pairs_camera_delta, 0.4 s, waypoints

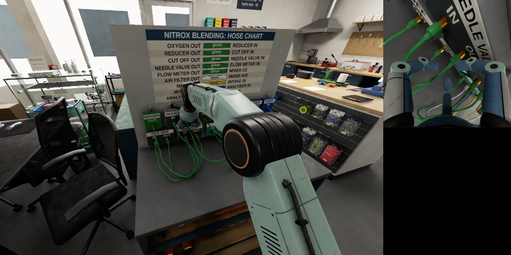R -23 -19 755, -10 47 88, 76 -54 37, 37, tips 0 -26 132, 23 13 133, -23 13 133. Base. Head -17 32. Camera 562, 0 -85 -53

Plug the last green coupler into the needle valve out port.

position x=+8 y=-17 z=-38 rotation rx=+0.3 ry=-0.1 rz=+0.1 grip=-1 thumb thumb_x=+0 thumb_y=-1 thumb_z=+0 index index_x=+0 index_y=+0 index_z=+0 middle middle_x=+0 middle_y=+0 middle_z=+0 | base forward=+0 left=-1 turn_left=+0.0 | head pan=+0.7 tilt=+0.3
